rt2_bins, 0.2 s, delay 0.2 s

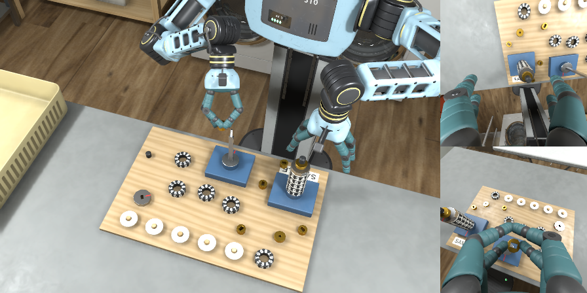R 475 -42 236, 59 30 -75, 46 -89 1, 0, tips 19 -7 127, 19 4 125, -19 17 130, -19 -16 130. L 469 203 263, 0 0 -100, 0 -100 0, 112, tips 19 66 131, 19 -66 131, -19 -66 131, -19 66 131. Camera 1116 266 1111, -53 -26 -81, -44 90 0

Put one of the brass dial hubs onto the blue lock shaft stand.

0 128 128 125 128 128 128 231 128 119 131 128 141 133 128 142 134 128 114 134 128 128 128 128 128 128 0 128 128 128 128 128 128 128 128 128 128 128 128
